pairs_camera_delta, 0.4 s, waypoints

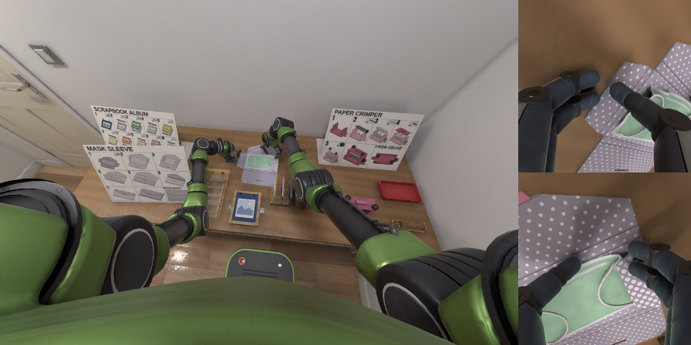R 72 -107 987, 12 55 83, 89 31 -33, 46, tips 0 -32 146, 12 31 147, -12 31 147. L -132 -87 980, 33 27 90, 84 -52 -15, 9, tips 0 14 145, 12 -13 146, -12 -11 146. Base. Head 6 60. Camera 826, 0 -50 -87

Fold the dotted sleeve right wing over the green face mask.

R: position x=-3 y=+3 z=-1 rotation rx=+0.0 ry=-3.3 rz=-6.7 grip=+1 thumb thumb_x=+0 thumb_y=+0 thumb_z=+0 index index_x=+0 index_y=+0 index_z=+0 middle middle_x=+0 middle_y=+0 middle_z=+0 | L: position x=+0 y=+0 z=+1 grip=+2 thumb thumb_x=+0 thumb_y=+0 thumb_z=+0 index index_x=+0 index_y=+0 index_z=+1 middle middle_x=+0 middle_y=-3 middle_z=+1 | base forward=+0 left=+0 turn_left=+0.0
